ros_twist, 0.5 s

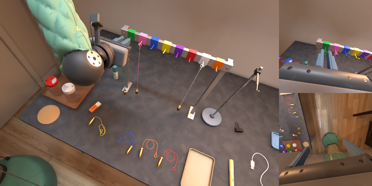R 542 42 568, 0 0 -100, 0 -100 0, 110. L 650 617 368, 12 93 -34, 99 -13 0, 12. Camera 801 220 714, -11 53 -84, 96 29 5

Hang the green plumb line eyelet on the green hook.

right_twist: {linear: {x: 0.000, y: 0.000, z: 0.000}, angular: {x: 0.00, y: 0.00, z: 0.00}}
right_gripper: {position: 0.110}
left_twist: {linear: {x: 0.005, y: 0.031, z: -0.026}, angular: {x: 0.12, y: -0.02, z: 0.00}}
left_gripper: {position: 0.000}
